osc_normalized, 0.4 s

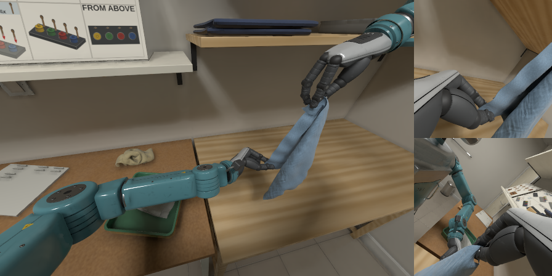R 414 -311 427, 2 26 -97, 8 96 26, 0, tips 13 41 124, 22 48 125, 2 48 125. L 425 -275 214, -30 -92 -26, -95 31 -1, 0, tips 15 -39 125, 17 -52 126, 6 -45 63. Base. Head -12 38. Camera 178 -18 552, 77 -16 -62, -21 -98 0

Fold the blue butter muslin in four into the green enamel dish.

[0.026, -0.168, -0.035, 0.026, -0.004, -0.071, 1.00, 0.000, 0.000, 0.000, 0.000, 0.000, 0.000, 0.000, 0.000, 0.000, 0.021, 0.220, 0.094, 0.215, -0.113, 0.065, 1.00, 0.000, 0.000, 0.000, 0.000, 0.000, 0.000, 0.000, 0.000, 0.000, 0.000, 0.000, 0.000, 0.000, 0.000]
